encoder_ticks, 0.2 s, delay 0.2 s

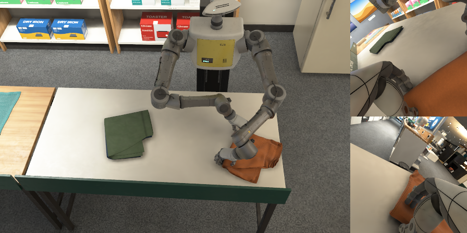R joints 73 27 -79 112 50 -53 39, 530 161 29, 2 5 -100, 36 93 5, 44, tips 14 21 134, 25 81 136, 7 81 136, -11 81 131. L joints 78 30 -65 56 113 -80 -75, 729 78 27, 2 4 -100, 37 93 5, 44, tips 14 -20 134, 25 -81 136, 6 -81 136, -11 -82 131. Torso joints 622. Base. Camera 1702 -54 1693, -60 -8 -79, -8 100 -4
2879,2350,1146,3318,2616,1446,2492,44,14,21,134,25,81,136,7,81,136,-11,81,131,2933,2388,1310,2683,3337,1138,1195,44,14,-20,134,25,-81,136,6,-81,136,-11,-82,131,622,0,0,2048

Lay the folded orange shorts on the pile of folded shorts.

2874,2348,1144,3314,2610,1448,2491,44,14,21,134,24,81,135,7,81,136,-11,81,131,2930,2385,1310,2679,3334,1139,1192,44,14,-21,134,25,-82,136,6,-81,136,-11,-82,131,622,0,0,2048
